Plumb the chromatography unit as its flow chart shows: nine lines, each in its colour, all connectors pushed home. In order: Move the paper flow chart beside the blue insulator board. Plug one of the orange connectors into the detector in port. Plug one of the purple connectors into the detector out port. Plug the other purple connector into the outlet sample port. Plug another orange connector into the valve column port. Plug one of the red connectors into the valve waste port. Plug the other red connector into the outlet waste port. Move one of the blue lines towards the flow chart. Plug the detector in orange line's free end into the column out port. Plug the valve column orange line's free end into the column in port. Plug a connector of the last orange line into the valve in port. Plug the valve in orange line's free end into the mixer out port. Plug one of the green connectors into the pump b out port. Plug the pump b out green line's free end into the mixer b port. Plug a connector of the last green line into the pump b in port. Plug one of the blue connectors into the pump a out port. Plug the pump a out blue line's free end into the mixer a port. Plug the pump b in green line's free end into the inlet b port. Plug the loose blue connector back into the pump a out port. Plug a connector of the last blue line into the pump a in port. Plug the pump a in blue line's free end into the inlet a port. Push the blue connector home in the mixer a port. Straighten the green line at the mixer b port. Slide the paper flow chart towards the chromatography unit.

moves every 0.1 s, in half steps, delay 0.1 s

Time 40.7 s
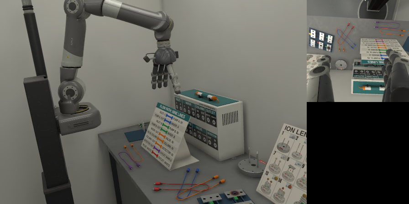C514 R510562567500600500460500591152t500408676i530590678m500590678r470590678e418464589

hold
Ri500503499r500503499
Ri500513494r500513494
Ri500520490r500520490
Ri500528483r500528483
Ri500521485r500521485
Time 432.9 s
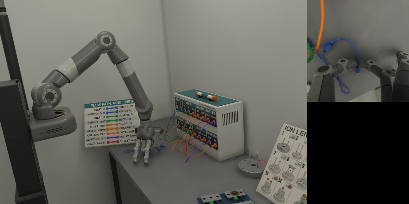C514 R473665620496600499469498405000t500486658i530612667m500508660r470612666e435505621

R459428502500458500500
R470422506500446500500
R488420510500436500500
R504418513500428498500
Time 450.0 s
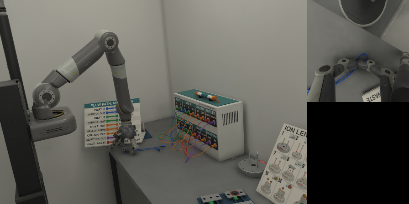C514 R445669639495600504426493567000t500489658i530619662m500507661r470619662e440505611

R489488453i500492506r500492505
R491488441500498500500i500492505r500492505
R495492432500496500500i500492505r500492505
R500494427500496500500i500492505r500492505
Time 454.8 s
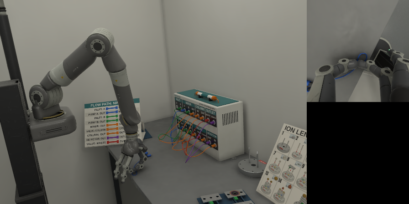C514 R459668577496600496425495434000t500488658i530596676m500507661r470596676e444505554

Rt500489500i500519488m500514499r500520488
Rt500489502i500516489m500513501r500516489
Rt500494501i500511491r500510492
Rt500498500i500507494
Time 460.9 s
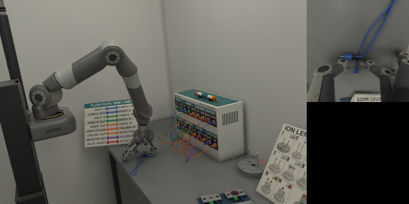C514 R468669623490598516401492486000t500486658i530610668m500506660r470609668e453516566

R492464511500506498500t500505497i500492505m500492495r500492505
R489452516500508498500t500503499i500492505m500494497r500492504
R488442518500512498500i500493504r500495502
R490436520500518498500t500504498r500496501
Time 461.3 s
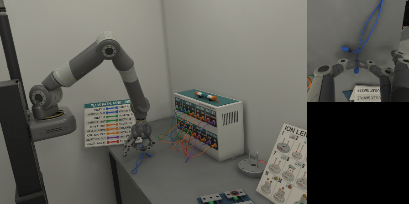C514 R466660625493598517400494492000t500486658i530600674m500506660r470600674e450509567

R490434520498522498500m500493496r500497501
R492434521499524496500t500505497i500498500m500491495
R494434521499526496500t500506497m500490494r500498501
R494436519497528495500t500507496i500498501m500489493
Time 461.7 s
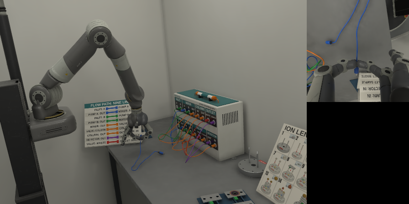C514 R465645630499599517401497510000t500486658i530596676m500506660r470596675e440496570

R494438519497528495500m500488493
R496438522497530493500
R496438520497530493500
R497442518497526495500t500508496
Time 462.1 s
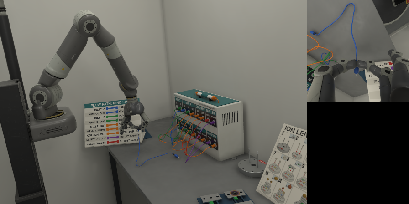C514 R464631634507599514405502532000t500486658i530595676m500506660r470595676e428483577

R497448516496524497500
R497458514496520497500
R500466512496516497500
R498476508498510498500t500507496i500499500m500489493r500499501
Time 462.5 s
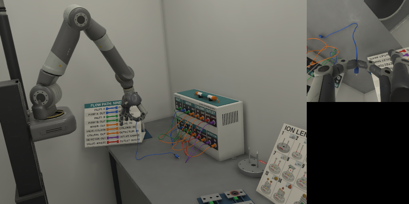C514 R463620638512599510413506548000t500486658i530595676m500506661r470595676e417476582

R499486504498506500500t500506497m500490494
Rt500504498m500493496
Ri500502499r500501500
Rr500502499
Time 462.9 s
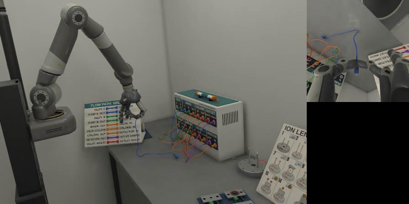C514 R463617638513599508415507552000t500486658i530594677m500506661r470595677e414474583

Ri500503499
hold
hold
hold
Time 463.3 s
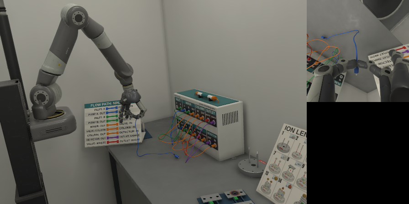C514 R463617638513599508415507551000t500486658i530597675m500506661r470596676e414474583

hold
hold
Rr500501499
R500498498
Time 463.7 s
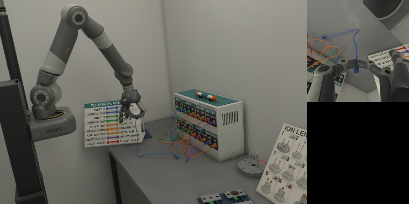C514 R463617638513599508415507551000t500486658i530597675m500506661r470596676e414474583

R498494498500502500500
R495486493500504500500
R490476490498506498500
R487466485498510498500
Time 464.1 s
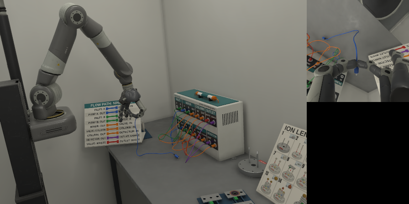C514 R463615637513599508416507553000t500486658i530597675m500506661r470597675e412473582

R483458480496512499500
R482452476496514499500
R478446475496514499500
R477444473494516499500t500505497i500499500m500492495r500499501
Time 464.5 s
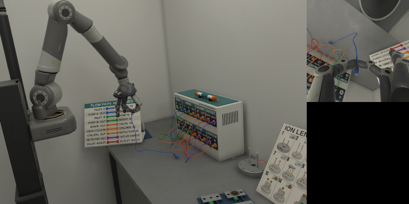C514 R459605633516599504421510561000t500486658i530597675m500506661r470597675e401468581

R479442473494516499500t500506496m500491494r500498501
R480442476496516499500t500507496i500498501m500489493
R482440476496516499500m500488493r500498501
R484438479496516499500t500508495m500487492
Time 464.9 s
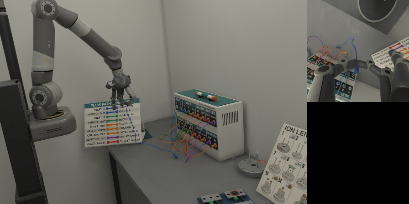C514 R454592627517598499430513570000t500486658i530596676m500506661r470596676e382463582

R487438483494516499500
R491440486494516501500
R494444489496516501500
R496450489498514502500
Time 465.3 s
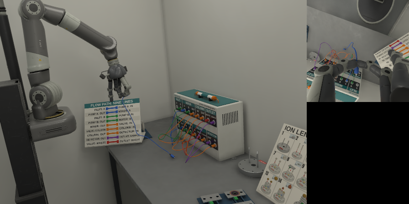C514 R451579623518598494439516577000t500486658i530595676m500506661r470595676e367462583

R496460491498510502500
R497470495496508499500
R501482496t500507496i500499500m500489493
R500490498500502500500t500505497m500492495r500499500
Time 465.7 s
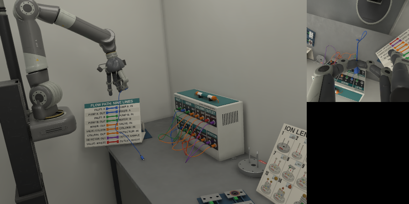C514 R450571622517598491445517581000t500486658i530595676m500506661r470595676e360462584

R500496498500502500500t500504498i500501500m500494496r500501500
Ri500502499
Ri500502499r500502499
Ri500502499r500501499
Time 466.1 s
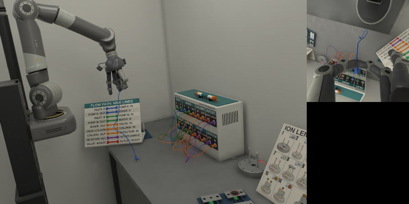C514 R450570621517598491445517582000t500486658i530595676m500506661r470596676e360462584

hold
hold
R506502503
R515504509498502500500
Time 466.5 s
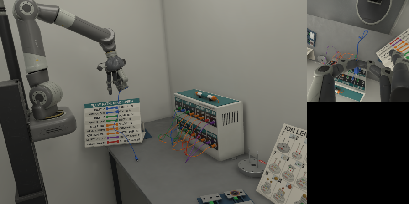C514 R451570622517598491445517582000t500486658i530597675m500506661r470597675e360462584

R528506516
R539508522498504500500
R552512528496506499500
R562518537494506497500
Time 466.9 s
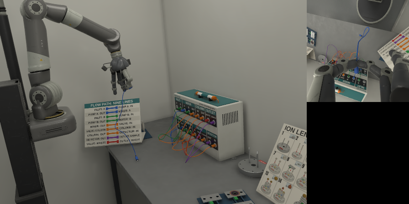C514 R457571625517598488448519583000t500486658i530597675m500506661r470597675e369462583

R569526544494508497500e626522490
R568534548494508497500t500505497i500499500m500492495
R562544547494506497500m500491495r500499501
R552554549494504497500t500506496i500498501m500490494
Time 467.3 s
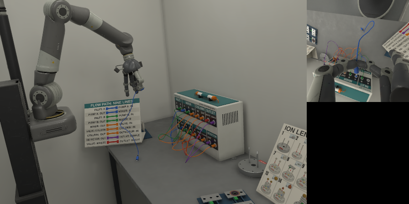C514 R472578635517597482453524585000t500486658i530596675m500506661r470597675e396466582

R545562552494502497500t500507496m500489493
R541570551494502497500m500488492r500499501
R540574548495502495500t500508495m500487492r500499500
R537574550495500495500
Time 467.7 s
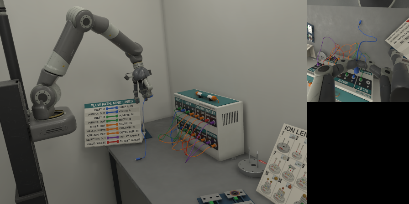C514 R483592646518596477456529585000t500486658i530595676m500506661r470596676e418477589

R535574552494500497500r500499500
R535574552496500497500
R532574553496500497500
R528574554
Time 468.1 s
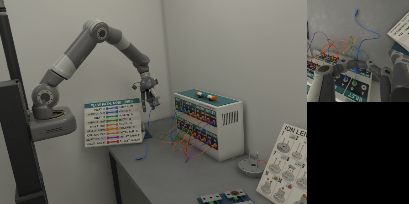C514 R491609657519594473457533584000t500486658i530595676m500506661r470595676e432491602

R525574558500500498500e537572552
R523572558500500498500e531574551
R524572556e525574552
R525572552e521574549
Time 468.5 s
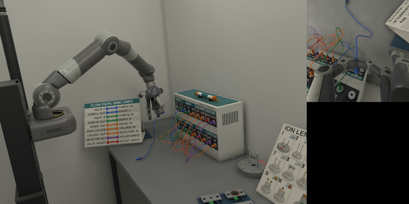C514 R497626669519594471458534584000t500486658i530595676m500506661r470595676e440508615

R529572540
R534570525
R539562508
R540554495
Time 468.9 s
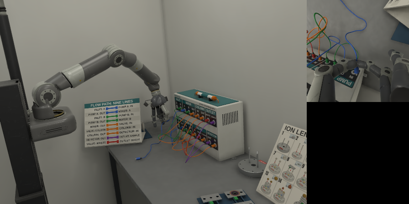C514 R503642677519594471458534584000t500486658i530595676m500506661r470595676e444525624

R535544486
R530534483
R521520486t500507496i500499500m500489493
R514510491t500505497m500492495
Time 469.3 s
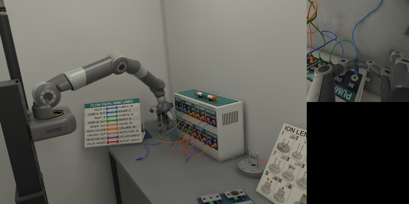C514 R511651674520594472458534584000t500486658i530595676m500506661r470595676e447535625

R505506495t500504498i500501500m500493496
R500502498i500502499r500502499
Ri500502499
Ri500502499
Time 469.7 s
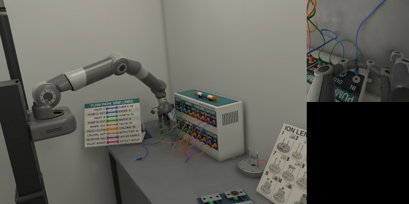C514 R512652673520594472458534584000t500486658i530595676m500506661r470595676e448536625

hold
R503498505
R509498508
R511500508
R513500505
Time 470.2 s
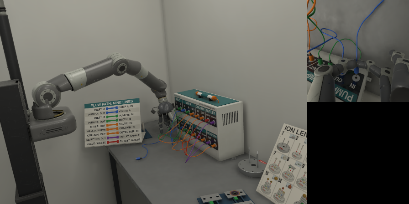C514 R513652674520594472457534584000t500486658i530597675m500506661r470596675e448537625

R512502502
R508504502
R508504502
R506502501500498498500
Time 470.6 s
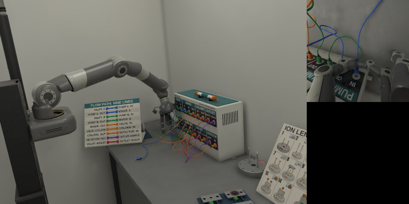C514 R515652675520594472458534584000t500486658i530597675m500506661r470596675e448540626

R504496503501496496500
R501492504503494493500t500505497i500499500m500492495
R501490504506492489500t500506497m500491495
R499488504506492489500t500507496i500498501m500490494r500499501
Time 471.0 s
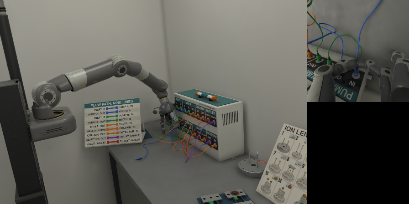C514 R515652675523594473457534583000t500486659i530597675m500506661r470596675e448538626

R501488504506492489500m500489493e501472484
R501490506505494493500t500508495m500487492
R501492506503496496500t500509495
Rr500499500
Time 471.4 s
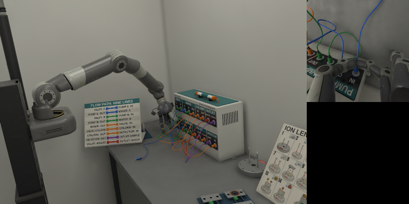C514 R515651676531593478455534582000t500486659i530595676m500506661r470596676e448532623

R503494505
hold
hold
hold
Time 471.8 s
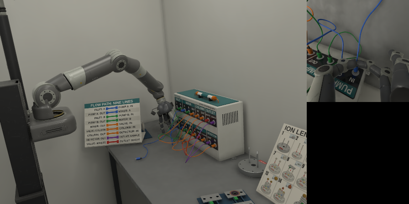C514 R515651676531593479454534582000t500486659i530595676m500506661r470594676e448532623

R505494507t500511493i500501499m500483489r500502499
R507492507500498498500t500518488i500504498m500474481r500505498
R511492508500496498500t500523483i500503499m500467472r500503499
R514492511502494500500i500501500m500466471r500501500
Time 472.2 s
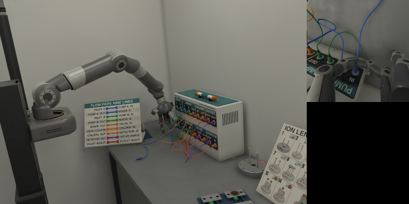C514 R515651676531593479454534582000t500486660i530597675m500506661r470597675e448532623

R518492512502494500500t500524482i500498501r500498501
R522490512i500497501r500497501
R524490515
R526490515
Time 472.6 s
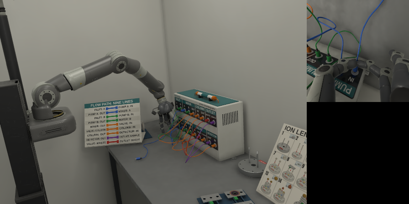C514 R515651677530593479452533581000t500486660i530596676m500506662r470596676e448533623

R528490516501496496500
R528488516
hold
hold
R528486516
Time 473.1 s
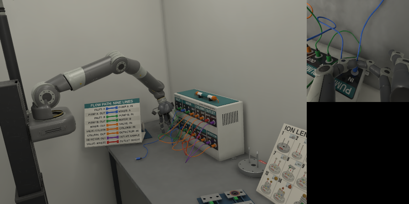C514 R516651677530593479452534581000t500486660i530595676m500506662r470595676e448534623

R527484517
R529484518
hold
hold
hold
